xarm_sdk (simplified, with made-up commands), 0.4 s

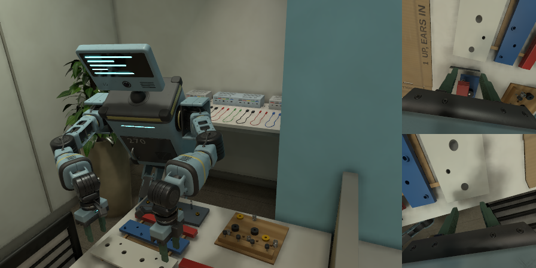R 604 15 805, 0 0 -100, 97 -24 0, 50. L 678 336 859, 0 0 -100, -97 23 1, 50. Base. Camera 1349 655 1547, -88 -27 -38, -27 96 -5
right.set_servo_cartesian([603.9, 15.1, 805.4, 180.0, 0.1, 76.1])
right.set_gripper_position(384)
left.set_servo_cartesian([678.2, 335.9, 859.1, 179.7, 0.1, -103.1])
left.set_gripper_position(389)
base.move(0.0, 0.0, 0.0)

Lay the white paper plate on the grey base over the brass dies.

right.set_servo_cartesian([604.7, 17.6, 774.4, 180.0, 0.1, 76.7])
left.set_servo_cartesian([680.2, 334.5, 798.8, 179.6, 0.1, -103.1])
base.move(-0.1, 0.1, 0.0)
